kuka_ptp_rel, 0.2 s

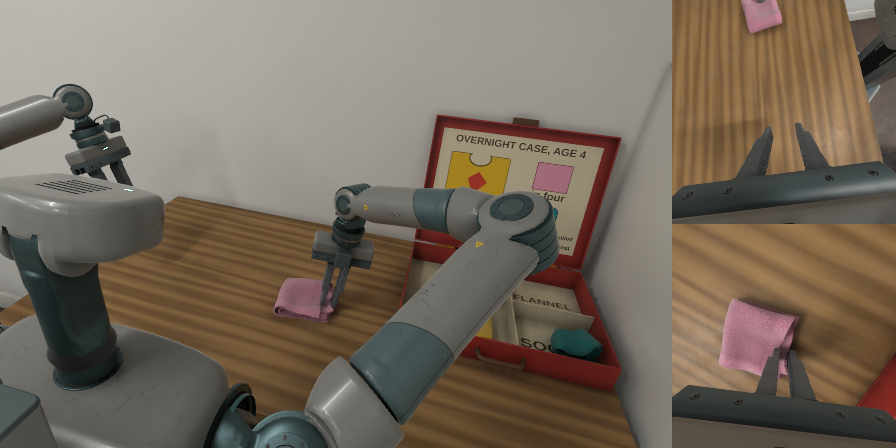R joints 123 35 -120 109 -59 67 44, 550 -145 24, -5 15 -99, 27 -95 -16, 15. L joints 129 63 -105 101 127 -94 -48, 520 344 171, 0 -34 -94, -100 -1 1, 42. Torso joints 457. Base. Camera -207 -337 651, 85 21 -48, 27 -96 6

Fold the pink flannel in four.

R: PTP_REL {A1 -0.48, A2 0.71, A3 0.42, A4 0.00, A5 0.74, A6 -0.65, A7 -0.77}
R: GRIP(10.6)
